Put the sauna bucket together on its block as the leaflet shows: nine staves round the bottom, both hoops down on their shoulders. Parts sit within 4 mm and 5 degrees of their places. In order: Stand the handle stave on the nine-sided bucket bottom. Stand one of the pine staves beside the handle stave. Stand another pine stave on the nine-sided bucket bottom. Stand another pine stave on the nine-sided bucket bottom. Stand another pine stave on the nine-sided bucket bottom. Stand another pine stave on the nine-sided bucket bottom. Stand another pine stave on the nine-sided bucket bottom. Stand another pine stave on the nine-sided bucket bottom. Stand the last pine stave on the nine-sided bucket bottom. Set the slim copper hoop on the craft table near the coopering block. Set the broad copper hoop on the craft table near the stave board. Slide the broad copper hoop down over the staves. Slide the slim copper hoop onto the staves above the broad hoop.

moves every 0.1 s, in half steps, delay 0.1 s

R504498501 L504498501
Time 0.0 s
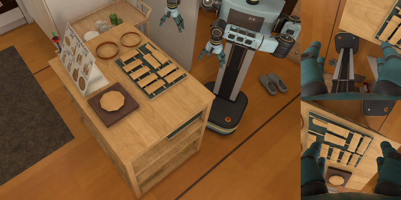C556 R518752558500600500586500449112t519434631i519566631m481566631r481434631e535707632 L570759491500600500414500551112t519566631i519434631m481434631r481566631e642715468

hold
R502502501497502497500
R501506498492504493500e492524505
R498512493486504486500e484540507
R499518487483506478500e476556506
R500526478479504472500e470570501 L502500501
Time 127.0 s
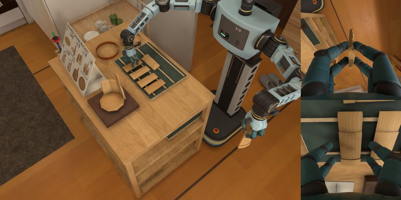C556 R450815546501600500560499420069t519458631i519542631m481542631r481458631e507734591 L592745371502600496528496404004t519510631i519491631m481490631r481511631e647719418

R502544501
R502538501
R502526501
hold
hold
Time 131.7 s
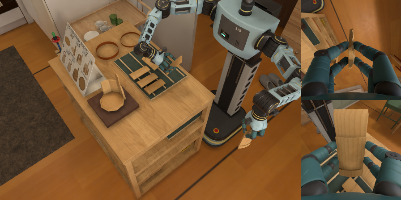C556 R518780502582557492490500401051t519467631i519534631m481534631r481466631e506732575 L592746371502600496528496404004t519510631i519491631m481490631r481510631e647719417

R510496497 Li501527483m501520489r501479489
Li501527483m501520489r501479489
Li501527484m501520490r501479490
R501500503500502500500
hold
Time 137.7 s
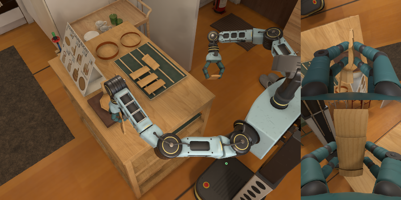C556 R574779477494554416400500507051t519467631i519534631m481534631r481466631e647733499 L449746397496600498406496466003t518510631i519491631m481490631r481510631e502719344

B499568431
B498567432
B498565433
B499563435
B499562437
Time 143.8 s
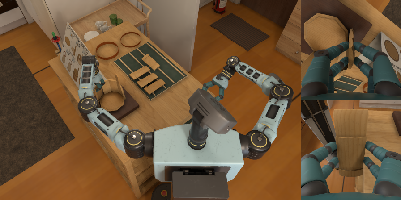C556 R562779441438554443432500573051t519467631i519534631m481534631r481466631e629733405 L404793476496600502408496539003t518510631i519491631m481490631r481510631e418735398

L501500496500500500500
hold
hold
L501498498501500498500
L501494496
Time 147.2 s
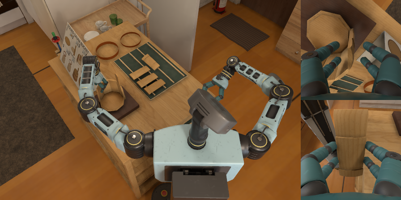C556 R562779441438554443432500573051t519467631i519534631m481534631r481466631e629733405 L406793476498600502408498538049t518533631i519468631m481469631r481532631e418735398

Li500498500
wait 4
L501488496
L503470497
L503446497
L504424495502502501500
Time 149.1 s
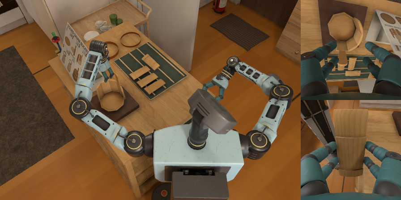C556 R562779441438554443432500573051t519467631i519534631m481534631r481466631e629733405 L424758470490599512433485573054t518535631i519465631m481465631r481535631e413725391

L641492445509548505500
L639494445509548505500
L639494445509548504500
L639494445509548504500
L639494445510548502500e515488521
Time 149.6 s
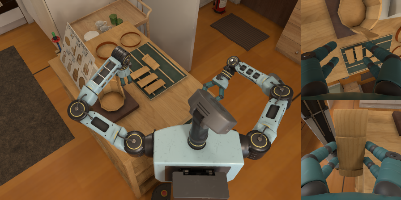C556 R562779441438554443432500573051t519467631i519534631m481534631r481466631e629733405 L451756460490597522461476589054t518535631i519465631m481465631r481535631e412725389

L639494446510548502500e521484528
L639494446511548500500
L639494446511548500500
L639494445511548500500
L639494445511548498500
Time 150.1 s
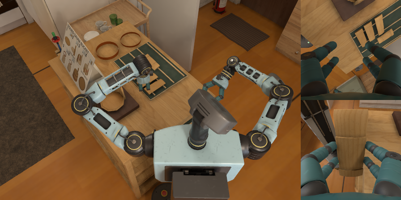C556 R562779441438554443432500573051t519467631i519534631m481534631r481466631e629733405 L478755451497595532491468594054t518535631i519465631m481465631r481535631e416722394

L639494445511548498500
L637494446510548495500
L637494446510548495500e566478551
L637494446510548495500
L637494446511548494500
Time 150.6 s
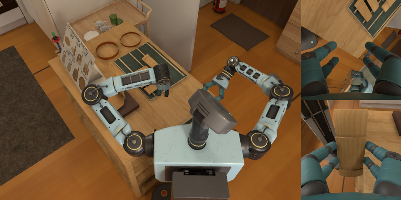C556 R562779441438554443432500573051t519467631i519534631m481534631r481466631e629733405 L506754442508592539521460589054t518535631i519465631m481465631r481535631e426719405

L638494444511550494500
L637496446512550492500
L638498448510550491500
L631506454510550491500
L623518466511550489500
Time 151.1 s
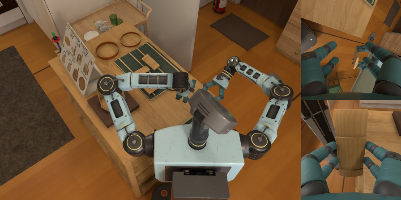C556 R562779441438554443432500573051t519467631i519534631m481534631r481466631e629733405 L533753432524588540547453575054t518535631i519465631m481465631r481535631e442715414

L600530479508544490500
L571538493506534490500
L542534501505524493500
hold
hold
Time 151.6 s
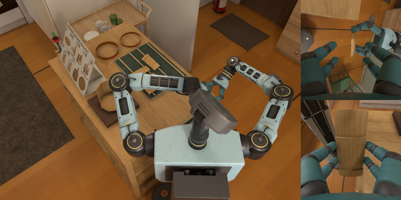C556 R562779441438554443432500573051t519467631i519534631m481534631r481466631e629733405 L550758430538585537561447559054t518535631i519465631m481465631r481535631e453718419

hold
hold
hold
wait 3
L496502499
L494502498
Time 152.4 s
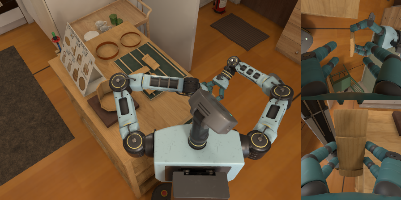C556 R562779441438554443432500573051t519467631i519534631m481534631r481466631e629733405 L550759430539584537562446557054t518535631i519465631m481465631r481535631e454720419

hold
hold
hold
hold
L508510507t500495500i500505500m500505500r500495500
L518522515e513506505
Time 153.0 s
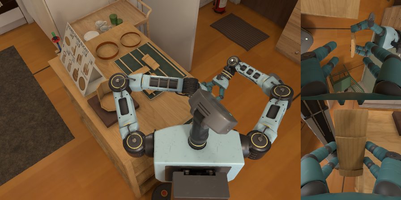C556 R562779441438554443432500573051t519467631i519534631m481534631r481466631e629733405 L550759430539584537562446557054t518535631i519465631m481465631r481535631e453720419

L523534519t500495500i500505500m500505500r500495500
L523538519501500498500t500495500i500505500m500505500r500495500
L516532515t500495500i500505500m500505500r500495500
L510520508t500495500i500505500m500505500r500495500
L504510501t500495500i500505500m500505500r500495500
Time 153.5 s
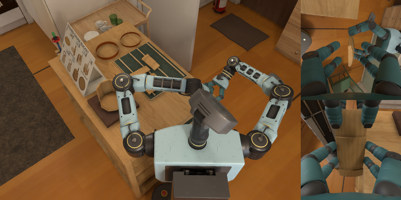C556 R562779441438554443432500573051t519467631i519534631m481534631r481466631e629733405 L554766434539584537562446558039t518527631i519472631m481473631r481527631e456722420

Lt500495500i500505500m500505500r500495500
Lt500495500i500505500m500505500r500495500
Lt500495500i500505500m500505500r500495500
Lt500495500i500505500m500505500r500495500
Lt500495500i500505500m500505500r500495500
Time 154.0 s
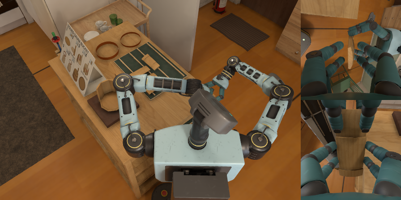C556 R562779441438554443432500573051t519467631i519534631m481534631r481466631e629733405 L555767435540584537561446557024t518519631i519479631m481480631r481520631e457723420

Lt500495500i500505500m500505500r500495500
Lt500495500i500505500m500505500r500495500
Lt500495500i500505500m500505500r500495500
Lt500495500i500505500m500505500r500495500
Lt500495500i500505500m500505500r500495500
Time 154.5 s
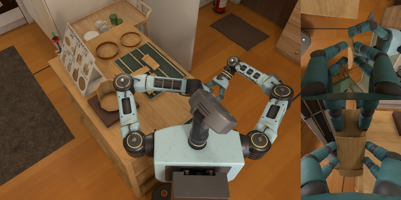C556 R562779441438554443432500573051t519467631i519534631m481534631r481466631e629733405 L555767435540584537561446557010t518512631i519486631m481487631r481513631e457723420

Lt501500500i500505500m500501500r500495500
Lt500499499i500501499m500502499r500499499
Lt500493497i500510496m500511496r500491496
Lt500486494i500518491m500520491r500482491
Lt500483492i500524487m500525487r500476487
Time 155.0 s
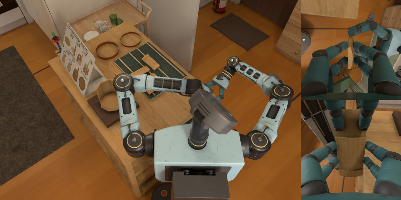C556 R562779441438554443432500573051t519467631i519534631m481534631r481466631e629733405 L555767435540584537561446557006t519510631i519488631m481489631r481511631e457723420

Rt500502500i500496499m500495499r500505499
R499496497t500501500i500499500m500498500r500502500
R499494497t500499500i500501500m500501500r500499500 L496494499
R499490497t500497500i500503500m500503500r500496500 L496490499r500478488
R500488500t500495500i500505500m500505500r500495500 L497488497
R508482507t500494500i500506500m500506500r500494500 L499490497
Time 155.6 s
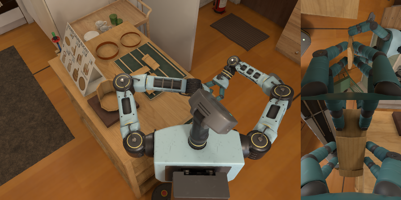C556 R562778441438554443432500573055t519465631i519536631m481536631r481464631e629732405 L555766435540584537561446557004t519509631i519489631m481489631r481510631e457722420

R519476516i500504500m500504500r500496500 L497490497
R534474528503492497500i500502500m500502500r500498500 L484488496499496502500
R543478534507482494500 L468484494497490501500
R540492530511472489500 L439488496497478503500
R532506523513464488500 L414494501494464504500
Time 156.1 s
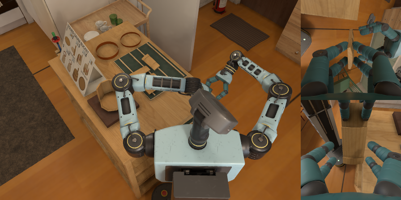C556 R568774446442556441428499570064t519460631i519540631m481540631r481460631e627731407 L552764434538585537560447560004t519509631i519489631m481489631r481510631e455721420

R527516515516458487500 L397500505493456506500
R524520511518454486500 L388502508493450506500
R524522509518454486500 L385504509492448505500
R524524509520454486500 L385504509492448505500e432494470
R524524509521454489500 L385506509489446506500
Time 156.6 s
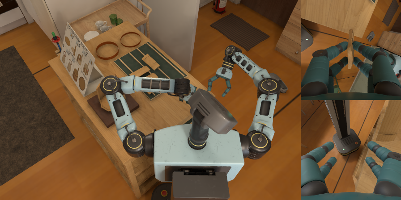C556 R574778450465567435412499547064t519460631i519540631m481540631r481460631e617730412 L532764436524587543540451577004t519509631i519489631m481489631r481510631e444720416

R524524509523454490500 L385506509489446506500
R524524509523454492500 L384506511490446505500
R526524510523454492500 L384506511490448505500
R526526510522454493500 L382506510490448503500
R525524508523454496500 L382506510489448502500
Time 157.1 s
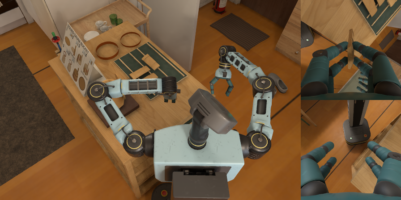C556 R580783452488578438402500518064t519460631i519540631m481540631r481460631e612729414 L509765438506591542511458590004t519509631i519489631m481489631r481510631e431721409

R525524508524454499500 L382506510489446502500
R527524508523454500500 L384506511489446502500
R527524508523454500500 L385506509489446500500e447508443
R529524509523454502500 L384504511489446500500
R529524509523456502500 L384504511490446498500
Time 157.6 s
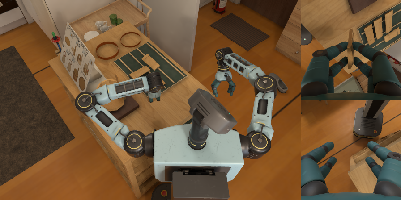C556 R585789455507587451401500486064t519460631i519540631m481540631r481460631e613727414 L485767440493594535479465591004t519509631i519489631m481489631r481510631e418724398

R529524509522456504500 L384504511490446498500
R529524509523456507500 L384506511491448496500
R528524506522454509500 L384506511491448496500
R528524506522454511500 L382508510491448496500
R529524507520454510500 L383508508493446497500
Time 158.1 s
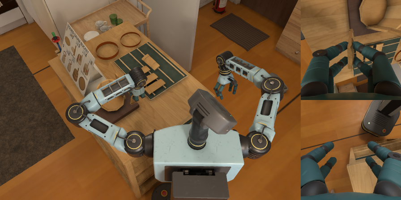C556 R591794458515593468410500457064t519460631i519540631m481540631r481460631e619726411 L462768442485596524447472580004t519509631i519489631m481489631r481510631e410726386

R531524508519456512500 L383508504493446495500
R531526508518456514500 L385512498493446495500
R529526507518456515500 L388516491494448493500
R529526507518456515500e535502475 L391520483494448493500
R531524510516456515500e534502472 L390522479494448493500
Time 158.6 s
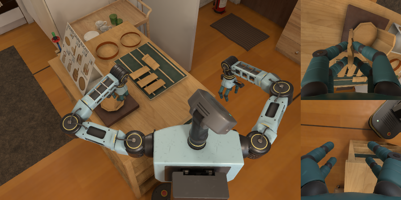C556 R597799460514598485427500431064t519460631i519540631m481540631r481460631e628727406 L440771442483598513421478557004t519509631i519489631m481489631r481510631e405730375

R531524510515456517500 L392526480494448493500t499486493i501523487m501524486r501478487
R531524510514454518500 L393528489497446492500
R531526510514456518500 L395528500497446492500
R531524508512460518500 L397528516497448492500
R527520508509466516500 L402530531498448493500
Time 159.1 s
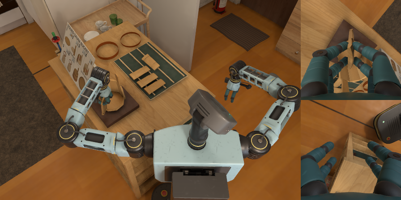C556 R602805463505600497452500412064t519460631i519540631m481540631r481460631e635728400 L418776440486599504404486526004t518509631i519489631m481490631r481510630e403732366

R518512505506476511500 L413530548499448491500
L426530564501448492500
R504502500 L444530579501448492500e525494578
L459532589503450493500e534494590
L480536585502456494500e536496589
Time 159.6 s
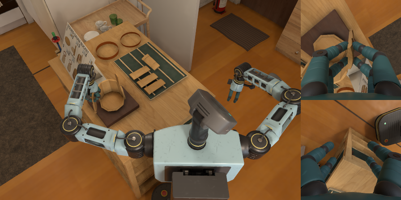C556 R605807464499600501464501407064t519460631i519540631m481540631r481460631e638730397 L402782451493600498401493491004t518509631i519489631m481490631r481510630e404732373

L499542570503466497500
L512540547503478499500
L517538524
L513524510
hold
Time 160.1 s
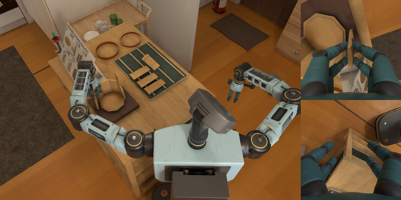C556 R605807464499600501464501407064t519460631i519540631m481540631r481460631e638730397 L402790462496600498404495472004t518509631i519489631m481490631r481510630e410732386

L504504500
hold
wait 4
L503496497
R503500497
hold
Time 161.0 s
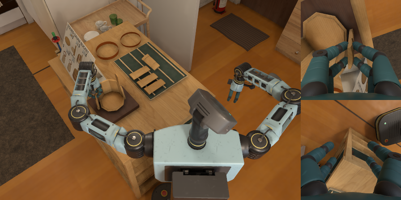C556 R605807464499600501464501407064t519460631i519540631m481540631r481460631e638730397 L403792463496600498404495472004t518509631i519489631m481490631r481510630e410733387

hold
Li501523488m501523487r501478488
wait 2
L505502498
L508506497501502498500
L508510497
L508510497
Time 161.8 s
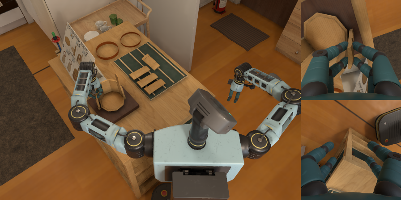C556 R605807464499600501464501407064t519460631i519540631m481540631r481460631e638730397 L403792463496600498404496472004t518509631i519489631m481490631r481510630e410733387

hold
hold
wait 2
L501498498501500498500
L501496498
L503496499501500496500
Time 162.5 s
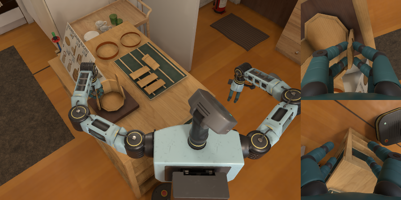C556 R605807464499600501464501407064t519460631i519540631m481540631r481460631e638730397 L404793463497600499404496473004t518509630i519489631m481490631r481510630e410733386

L506496500
L508496501
L507496503
L507498503
L506498502
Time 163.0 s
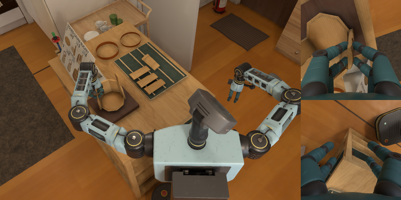C556 R605807464499600501464501407064t519460631i519540631m481540631r481460631e638730397 L405793463498600499404498473004t518509630i519489631m481490631r481510630e410733387

L504500501
hold
L503500499
hold
hold
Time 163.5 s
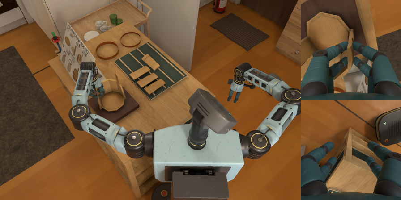C556 R605807464499600501464501407064t519460631i519540631m481540631r481460631e638730397 L405793464498600499404498472004t518509630i519489631m481490631r481510630e410733387

hold
Lt500489496i501518492m501518491r501483492
Lt500496499i500506498m500506498r500494498
Lt500501500i500499500m500499500r500501500
Lt500503500i500497500m500497500r500503500
Lt500505500i500495500m500495500r500505500
Lt500518499i500483499m500483499r500518499
Lt500524500i500478500m500478500r500523500
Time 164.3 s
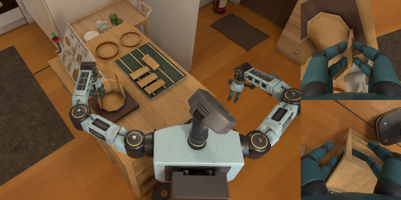C556 R605807464499600501464501407064t519460631i519540631m481540631r481460631e638730397 L405793464498600499404498473010t519512631i519486631m481486631r481513631e410733387

Lt500519500i500482500r500519500
Li500490500m500490500
hold
hold
hold
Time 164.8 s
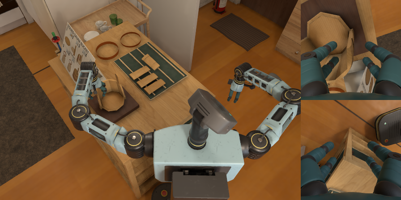C556 R605807464499600501464501407064t519460631i519540631m481540631r481460631e638730397 L405793464498600499404498473054t519535631i519465631m481465631r481535631e410733387

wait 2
L501496496
L501480496
L503460497
L505434498
L514418497501504498500
L545422494501510492500
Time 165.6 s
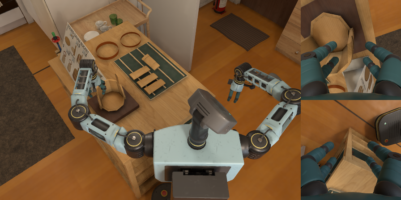C556 R605807464499600501464501407064t519460631i519540631m481540631r481460631e638730397 L406787464498600499404498473054t519535631i519465631m481465631r481535631e410732387

L583438491503518486500
L614456488503526480500
L632466487503530475500
L641472486502532473500
L645474485501532470500e509492514
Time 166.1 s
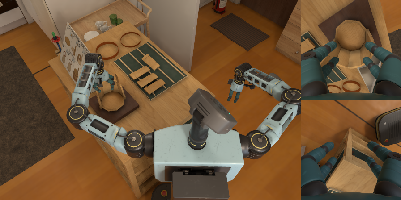C556 R605807464499600501464500407064t519460631i519540631m481540631r481460631e638730397 L424776463509600501401509487054t519535631i519465631m481465631r481535631e410730386

L645474485501532470500
L645472485499532470500
L645472485499532470500
L645474485496534471500
L647474486496534471500
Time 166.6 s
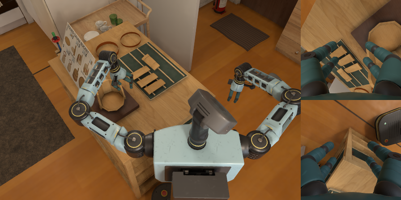C556 R605807464499600501464500407064t519460631i519540631m481540631r481460631e638730397 L452771461527596498404527508054t519535631i519465631m481465631r481535631e412729389

L647474486494534470500
L647474486492532471500
L645474485492532471500
L646474488492532471500
L646476488491532473500e568502563
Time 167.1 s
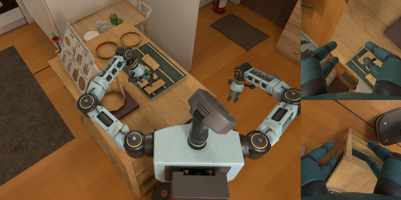C556 R605807464499600501464501407064t519460631i519540631m481540631r481460631e638730397 L481765459542589486415545527054t519535631i519465631m481465631r481535631e419729399

L646476488489532472500e578500564
L647476486487532473500
L647478486487532473500
L646480483487532473500
L639492479486532475500
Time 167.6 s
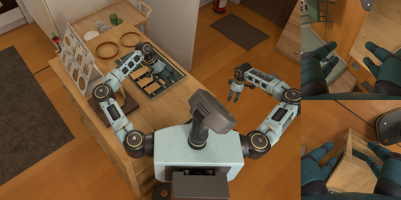C556 R605807464499600501464501407064t519460631i519540631m481540631r481460631e638730397 L510761457552579469432561540054t519535631i519465631m481465631r481535631e434729412

L627506472485530477500
L598520469486526480500
L565526470489518485500
L534520479
L513510488498504495500
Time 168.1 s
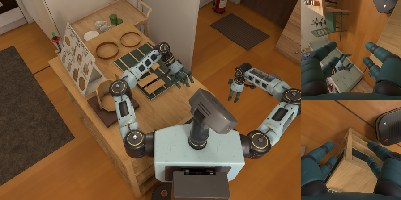C556 R606807464499600501464500407064t519460631i519540631m481540631r481460631e638730397 L531762452555568452448573545054t519535631i519465631m481465631r481535631e451733420

hold
hold
R499498497
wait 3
L495500496
hold
L495500496
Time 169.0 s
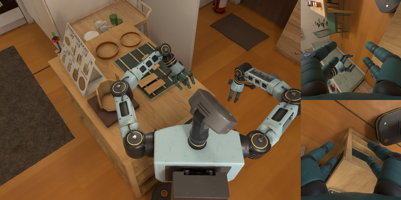C556 R605807464499600501464500407064t519460631i519540631m481540631r481460631e638730397 L532763452555567451450574545054t519535631i519465631m481465631r481535631e452735420

hold
hold
hold
B500499502
B501497509
B502495518
